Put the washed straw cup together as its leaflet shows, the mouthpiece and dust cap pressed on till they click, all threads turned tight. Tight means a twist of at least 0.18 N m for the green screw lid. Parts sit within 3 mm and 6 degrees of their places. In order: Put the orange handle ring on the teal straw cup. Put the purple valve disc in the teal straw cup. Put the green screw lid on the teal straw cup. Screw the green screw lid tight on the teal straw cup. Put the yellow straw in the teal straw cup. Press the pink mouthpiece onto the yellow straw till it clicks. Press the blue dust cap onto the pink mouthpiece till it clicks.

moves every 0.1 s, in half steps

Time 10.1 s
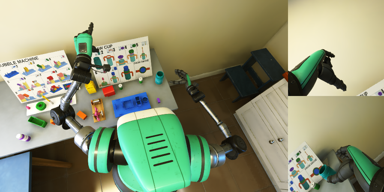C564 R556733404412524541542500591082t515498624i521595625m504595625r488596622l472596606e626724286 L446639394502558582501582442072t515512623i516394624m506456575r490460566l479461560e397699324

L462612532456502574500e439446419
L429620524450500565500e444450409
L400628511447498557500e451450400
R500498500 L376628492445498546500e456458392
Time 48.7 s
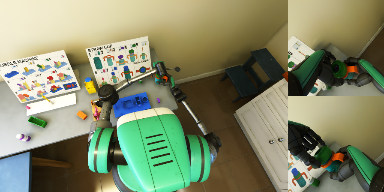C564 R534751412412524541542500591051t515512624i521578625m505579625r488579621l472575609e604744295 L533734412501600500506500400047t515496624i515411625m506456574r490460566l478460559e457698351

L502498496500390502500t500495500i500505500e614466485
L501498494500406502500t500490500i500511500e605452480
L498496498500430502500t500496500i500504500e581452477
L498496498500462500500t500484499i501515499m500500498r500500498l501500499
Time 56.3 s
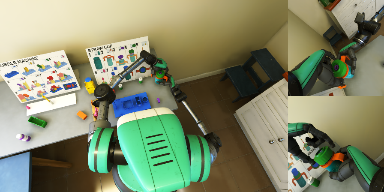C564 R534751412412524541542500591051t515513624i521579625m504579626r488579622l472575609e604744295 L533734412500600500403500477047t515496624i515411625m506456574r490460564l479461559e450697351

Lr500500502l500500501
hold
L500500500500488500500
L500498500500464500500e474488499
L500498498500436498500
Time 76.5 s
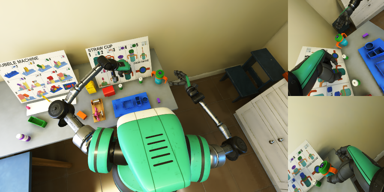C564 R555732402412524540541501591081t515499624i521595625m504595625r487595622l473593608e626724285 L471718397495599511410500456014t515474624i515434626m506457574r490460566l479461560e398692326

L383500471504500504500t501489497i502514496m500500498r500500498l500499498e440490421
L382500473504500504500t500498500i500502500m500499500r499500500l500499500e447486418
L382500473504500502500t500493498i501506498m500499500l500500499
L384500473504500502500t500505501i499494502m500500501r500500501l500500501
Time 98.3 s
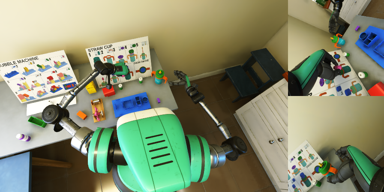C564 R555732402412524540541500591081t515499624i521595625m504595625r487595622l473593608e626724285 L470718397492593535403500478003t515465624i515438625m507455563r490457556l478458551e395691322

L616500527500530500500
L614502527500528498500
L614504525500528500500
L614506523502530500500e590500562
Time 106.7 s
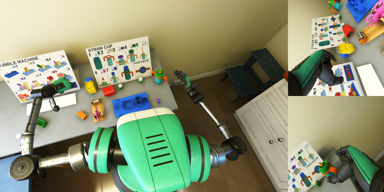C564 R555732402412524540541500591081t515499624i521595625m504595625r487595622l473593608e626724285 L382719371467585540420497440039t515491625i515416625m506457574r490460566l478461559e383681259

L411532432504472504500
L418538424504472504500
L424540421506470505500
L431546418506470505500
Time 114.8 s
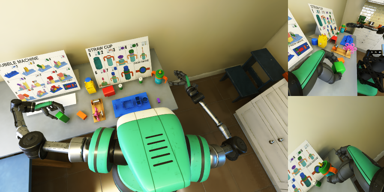C564 R555732402412525540541500591081t515499624i521595625m504595625r487595622l473593608e626724285 L372736336562564454439502420034t515478624i524429625m507429625r490457556l478458551e381687283

Lt503481495
L502500500
hold
hold
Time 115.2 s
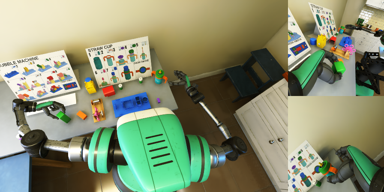C564 R555732402412524540541500591081t515499624i521595625m504595625r487595622l473593608e626724285 L373736336564561452439502421034t516478624i524429625m507429625r490457556l478458551e381688285

L500504500
L500510500500500498500
L500514500
L500514500t501485497i499508498m499507498
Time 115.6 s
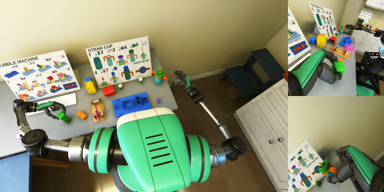C564 R555732402412524540541500591081t515499624i521595625m504595625r487595622l473593608e626724285 L373738337564560453439502421034t516478624i524429625m507429625r490457556l478458551e381688286

L500510500t500495499i500503499m500502499
Lt499500500i500499500m500499500
Lt499501500i500499500m500499500
Lt499502500i500498500m500498500
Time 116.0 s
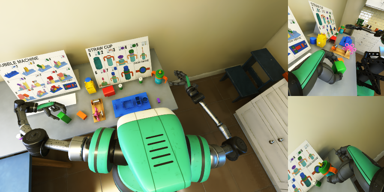C564 R555732402412524540541500591081t515499624i521595625m504595625r487595622l473593608e626724285 L373739337564560453439503421037t517480624i524427625m507428625r490457556l478458551e381689286

Lt499502500i500498500m500497500
Lt499505500i500494500m500494500r500501501l500501501
Lt499511500i499489500m500489500r500501502
Li499490500m500490500r500502506l501502505
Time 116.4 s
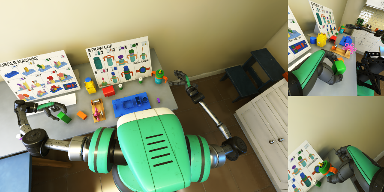C564 R555732402412524540541500591081t515499624i521595625m504595625r487595622l473593608e626724285 L373739337564560453439502421048t516485624i524421625m507422625r490458557l478459551e381689286

Lr500501504l501501503
Lr500503504l501502506
Lr500501505
L500498498500500502500l500501504
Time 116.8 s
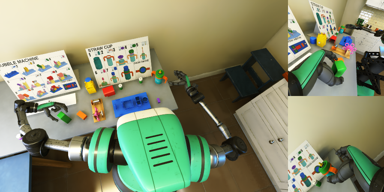C564 R555732402412524540541500591081t515499624i521595625m504595625r487595622l473593608e626724285 L373739337564560453439502421061t515492624i523415625m507415625r490461562l479461557e381689286

L500496498505500509500
L502494498512500515500r500500502
L504492496519502524500r500500501
L504492496523502529500
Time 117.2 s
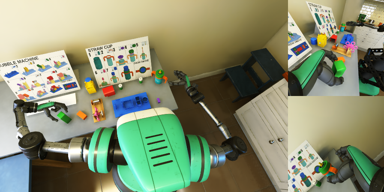C564 R555732402412524540541500591081t515499624i521595625m504595625r487595622l473593608e626724285 L373739336557570457439502421062t515492624i523415625m507415625r490460566l478461559e380685280

L505492494525500531500
L504492496525500531500
L505492494525500531500
L505492494525500531500
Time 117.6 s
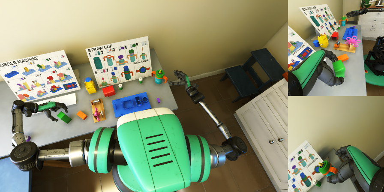C564 R555732402412524540541500591081t515499624i521595625m504595625r487595622l473593608e626724285 L374738336540587470438501422062t515492624i523415625m507415625r490460566l478461559e382677268

L505492494525500531500
L507492495525500531500
L507492495525500531500
L507494495525500531500
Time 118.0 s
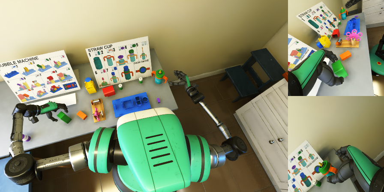C564 R555732402412524540541500591081t515499624i521595625m504595625r487595622l473593608e626724285 L375737336519597485438500422062t515492624i523415625m507415625r490460566l478461559e386672256

L507494495525500531500
L507494495525500531500
L507496495525500531500
L507496495525500529500
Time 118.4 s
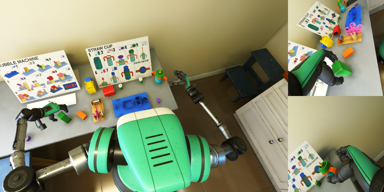C564 R555732402412524540541500591081t515499624i521595625m504595625r487595622l473593608e626724285 L375737335500600500438500421062t515492624i523415625m507415625r490460566l478461559e392669244

L507496493525500529500
L507496493523500529500
L505498494519502526500
L504498498514502520500
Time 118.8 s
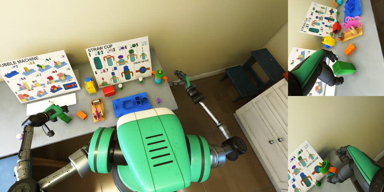C564 R555732402412524540541500591081t515499624i521595625m504595625r487595622l473593608e626724285 L376736335478596517438500422062t515492624i523415625m507415625r490460566l478461559e398669235

L502498500509500511500
hold
L500500500
hold
hold
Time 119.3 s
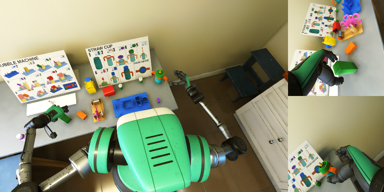C564 R555732402412524540541500591081t515499624i521595625m504595625r487595622l473593608e626724285 L376736335473594521438500421062t515492624i523415625m507415625r490460566l478461559e400669233

L504502496500496500500t500495500i500504500m500505500
L509504495502492502500t500491500m500504500r500500499
L509502495t500497500i500502500m500502500r500499500
Lt500495500i500505500m500505500
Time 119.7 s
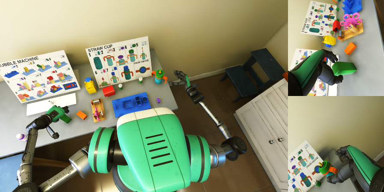C564 R555732402412524540541500591081t515499624i521595625m504595625r487595622l473593608e626724285 L377737334471594521441500419052t515486624i523419625m507419625r490460565l478461559e401667232

Lt500492500i500510500m500510500r500500501
Lt500489500i500512500m500512500
L500500500t500493500i500508500m500507500
Lt500487498i500506499m499505499r500500498l501500499
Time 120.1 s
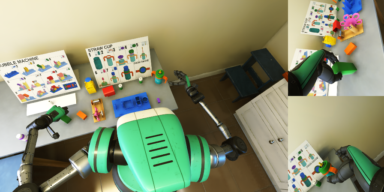C564 R555732402412524540541500591081t515499624i521595625m504595625r487595622l473593608e626724285 L377737334471594521441500419036t515479625i523428626m507428625r490460566l478461559e401667232

Lt502474492i499511497m499511496r500500497l501499497
Lt503465487i498516495m499515494
Lr500500497
Lt503466487i498520494m499519493r500500497l500500498
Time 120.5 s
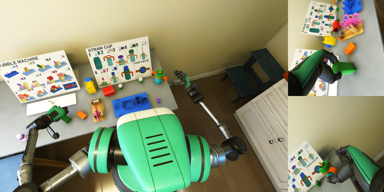C564 R555732402412524540541500591081t515499624i521595625m504595625r487595622l473593608e626724285 L377737334471594521441500419033t515476624i523428625m506428625r490460563l479460556e401667232

Ll500500498
Lm500519493r500500497l500500498
Lr500500497l500499498
hold
Lt503467488i499519495m499517494r500499497l500499498
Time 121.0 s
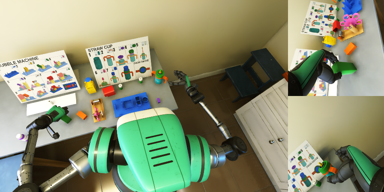C564 R555732402412524540541500591081t515499624i521595625m504595625r487595622l473593608e626724285 L377737334471594521441500419033t515476624i523429625m507429625r490460559l479459553e401667232

R511496491 L500486500
R531492477 L500462500t503468489i498518495l500499498
R539484460 L504442502t503469489i498517495r499499499
R530476445 L511434505502504500500t503470490i498517496m499516495e506514487
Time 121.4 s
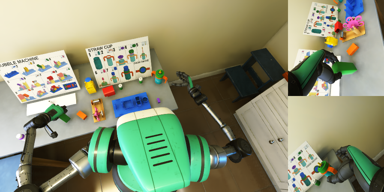C564 R559731398412524540541500591081t515499624i521595625m504595625r487595622l473593608e630719280 L377731335471593521441499419033t515477624i524429625m506429625r490459557l478458551e402666231

R495470439 L529436513504510500500i498516496r499499499e499524490
R454466443 L547440525506518503500t502471490r500498499e490534497
R435466454 L568448540508526503500e481534508
R443474467 L581456549509532505500t502472491m500515494e474532519
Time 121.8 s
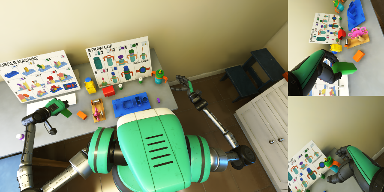C564 R554724386412525540541501591081t515499624i521595625m504595625r487595622l473593608e630721273 L386719339472592527432501427033t516477624i523428625m506429625r490457556l478458551e401672230

R464482480 L591462552511536505500e471520529
R485492490 L595462551511536505500t502473491
L595462551514536504500t502472491
R500500500 L593462551513536506500
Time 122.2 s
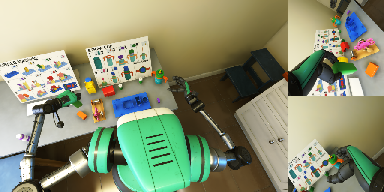C564 R549722384412524540541500591081t515499624i521595625m504595625r487595622l473593608e628724272 L405711350477588541416503446033t515477624i523429625m506429625r490457556l478458551e394675237

L593464553511536505500
L593464553511538505500
L593464553512538503500
L593462553514536504500
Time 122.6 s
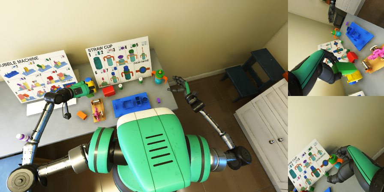C564 R549722384412524540541500591081t515499624i521595625m504595625r487595622l473593608e628724273 L423704361486584552405503470033t515477624i523429625m506429625r490457556l478458551e386677252

L593464553511536505500
L591464550511536505500e478510608
L581468545512532503500
L566474538510524503500
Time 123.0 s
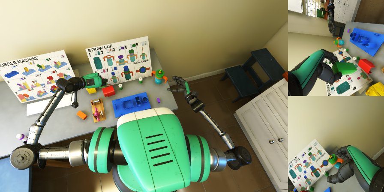C564 R549722384412524540541501591081t515499624i521595625m504595625r487595622l473593608e628724273 L441697371496579561400500494033t515477624i523429625m506429625r490457556l478458551e381680273

L544482523508516501500
L519492510
hold
hold
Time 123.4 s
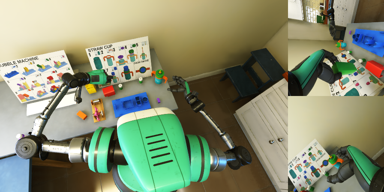C564 R549722384411524540541500591081t515499624i521595625m504595625r487595622l473593608e628724273 L447694375500577563400500501033t515477624i523429625m506429625r490457556l478458551e381682281

L500500498500500500500
hold
B500495499
B501487499
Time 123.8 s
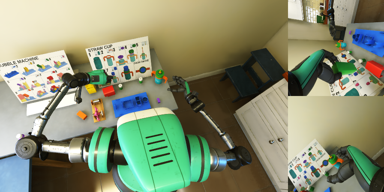C564 R549722384412525540541500591081t515499624i521595625m504595625r487595622l473593608e629724272 L447694375501577563400500501033t515477624i523429625m506429625r490457556l478458551e381682281

B501477498
B501467497
B501458495
B502450495
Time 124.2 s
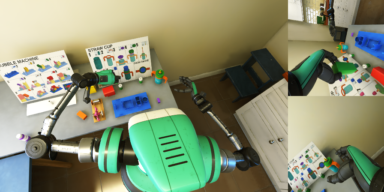C564 R563722383412525540542500591081t515499624i521595625m504595625r487595622l473593608e641724271 L461694375501577563400500502033t515477624i523429625m506429625r490457556l478458551e394682282

B502444494
B502439494
B502435493
B502432493
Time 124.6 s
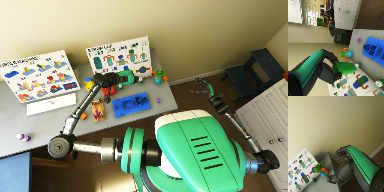C564 R585722381413524542543500590081t515499624i521595625m504595625r487595622l473593608e665724267 L483694374502577563400500503033t515477624i523429625m506429625r490457556l478458551e418682282

B503431492
B503432493
B502435493
B502438494
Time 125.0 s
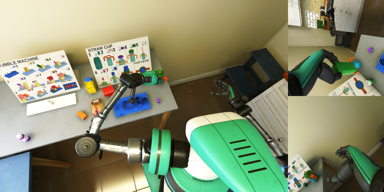C564 R616722378413524544545501589081t515499624i521595625m504595625r487595622l473593608e693724262 L514694373503577563400500505033t515477624i523429625m506429625r490457556l478458551e446682282

B502444494
B502450495
B501458495
B501466496
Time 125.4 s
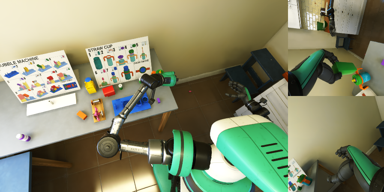C564 R642722374414524545547501588081t515499624i521595625m504595625r487595622l473593608e714724258 L540694371504577563400499507033t515477624i523429625m506429625r490457556l478458551e467682282

B501476497
B501487499
L494500501 B502493499
B506491494
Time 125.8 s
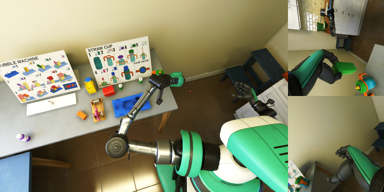C564 R649722373414524546547501588081t515499624i521595625m504595625r487595622l473593608e720724257 L547694371504577563400499508033t515477624i523429625m506429625r490457556l478458551e474682282

B512482487
B519472480
B526462475
B531454469
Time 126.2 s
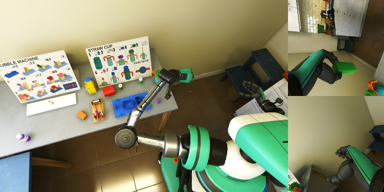C564 R666722376417525550552500586081t515499624i521595625m504595625r487595622l473593608e732724256 L564694379508577563401500513033t515477624i523429625m506429625r490457556l478458551e487682294

B535448465
B537444462
B538442461
B537443461
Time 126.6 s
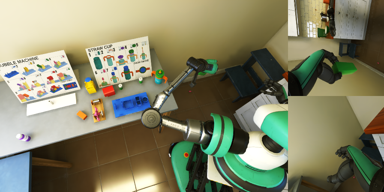C564 R698722379422525557559500581081t515499624i521595625m504595625r487595622l473593608e756724253 L596694391514577562402500522033t515477624i523429625m506429625r490457556l478458551e517682316

B536446463
B533450466
B529457471
B523466476
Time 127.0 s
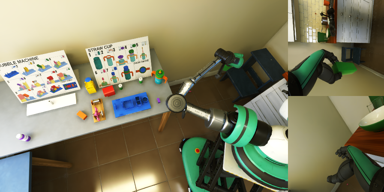C564 R738722378428524565567501574081t515499624i521595625m504595625r487595622l473593608e778724247 L638694401520577560405499532033t515477624i523429625m506429625r490457556l478458551e546682333

B517476483
B509486490
hold
hold
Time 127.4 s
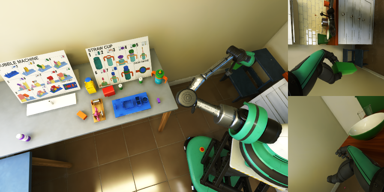C564 R750723377430524568570501572081t515499624i521595625m504595625r487595622l473593608e785724245 L651694403522578559406499535033t515477624i523429625m506429625r490457556l478458551e556682338

hold
hold
hold
hold
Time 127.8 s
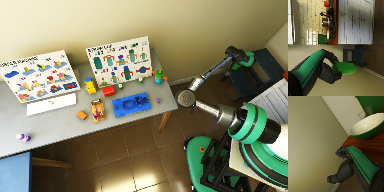C564 R749722377430524568570501572081t515499624i521595625m504595625r487595622l473593608e785724245 L650694403522577559406500535033t515477624i523429625m506429625r490457556l478458551e556682338

hold
hold
R468500500 L504528502498496500500
R436502501 L511560507496490500500
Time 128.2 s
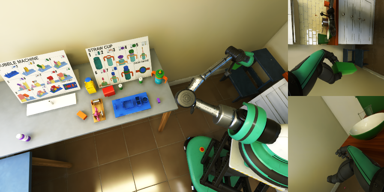C564 R747722377430524568570500572081t515499624i521595625m504595625r487595622l473593608e784726246 L650696403522577559406500534033t515477624i523429625m506429625r490457556l478458551e556682338

R403500503 L515592512494486499500
R389500504 L517604514494484499500
R381506505498500502500e434580551 L517612514494484499500
R383518505494498503500 L517614514494484499500
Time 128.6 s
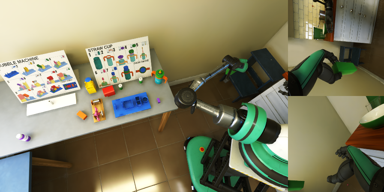C564 R726723377431524568570501571081t515499624i521595625m504595625r487595622l473593608e772743254 L653716406515580558403501524033t515477624i523429625m506429625r490457556l478458551e556682338

R394540510485496506500 L517614512494484499500
R408564514479494510500 L517614510494484499500
R432588519470494513500 L515616506494482499500
R453602521466492516500e479514526 L512616499494482499500
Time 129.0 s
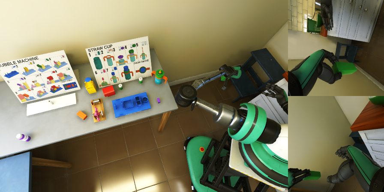C564 R707735380427529562567515572081t515499624i521595625m504595625r487595622l473593608e760752262 L656739409509583555401503512033t515477624i523429625m506429625r490457556l478458551e558686344

R470610521464492518500e495504526 L509616493494482499500
R478610520462492518500e497500526 L505614491494484499500
R480608516462492516500e495502528 L502614484494484499500
R478602514462490516500 L498614480494484499500
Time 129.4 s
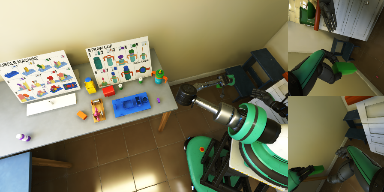C564 R701757383420534549560541569081t515499624i521595625m504595625r487595622l473593608e758753267 L657762407503585552400503500033t515477624i523429625m506429625r490457556l478458551e561693349

R475600507462490518500 L495614471494484499500
R475592503462492518500 L491612469494482499500
R472588497462492516500 L488608462494482499500
R469582490464492516500 L484608460494484499500
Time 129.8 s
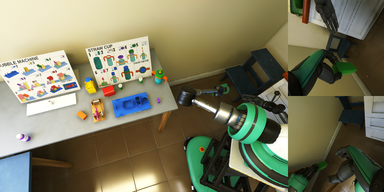C564 R695777384413535535549565558081t515499624i521595625m504595625r487595622l473593608e756754273 L655785401497588548401503487033t515477624i523429625m506429625r490457556l478458551e564703351

R466576484464492516500 L483604456494484499500
R464572480462492516500 L481604454494484499500e513550493
R462570476462492516500 L481602452494484499500
R463568474464492516500e481502528 L481602452494484499500
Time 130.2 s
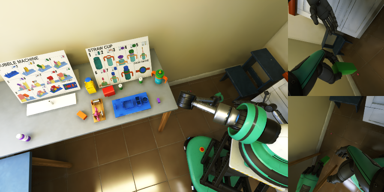C564 R688792379407531521538583541081t515499624i521595625m504595625r487595622l473593608e751755278 L651807392492590544403503476033t515477624i523429625m506429625r490457556l478458551e566713350

R463568474464492516500 L481602452494484499500
R462568476462492516500 L481602454494484499500
R461568473462492518500 L481602454494486499500
R463568474464492518500 L479602451494484499500t501472491
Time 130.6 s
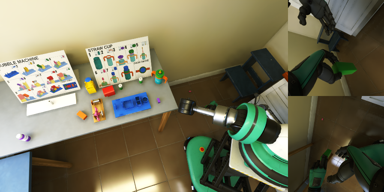C564 R680806374403524508525595519081t515499624i521595625m504595625r487595622l473593608e746756284 L647828383488592538406503465033t515477624i523429625m506429625r490457556l478458551e570726344

R463568474464492516500 L481602452494484499500e527562461
R462566476464492516500 L481602452494484499500e533562459
R468556478468492513500 L481600454494486499500e535560456
R476542483477494509500 L481598454494486501500e538558452
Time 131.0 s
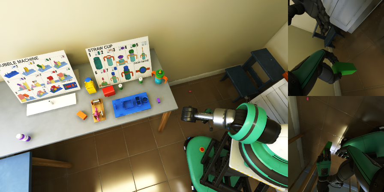C564 R673818368401513498513599496081t515499624i521595625m504595625r487595622l473593608e736755292 L643849374485593533411502455033t515477624i523429625m506429625r490457556l478458551e576739335

R487522490487496505500 L484582462494488501500e537548460
L489560471496490500500e532536469
L494530485
L497512492
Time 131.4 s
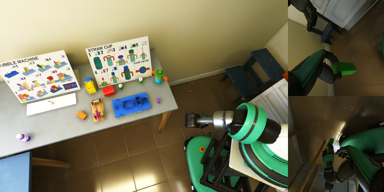C564 R671821367401511496511599491081t515499624i521595625m504595625r487595622l473593608e734754295 L641862367483594529414501449033t515477624i523429625m506429625r490457556l478458551e582747329

L500500500
hold
hold
R500500498
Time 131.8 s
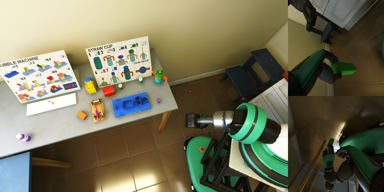C564 R671821367401511496511599491081t515499624i521595625m504595625r487595622l473593608e734754295 L641862367483594529414501449033t515477624i523429625m506429625r490457556l478458551e582747328

hold
hold
hold
R500504500 L500502500
R500514498e504516498 L500512498e498516486
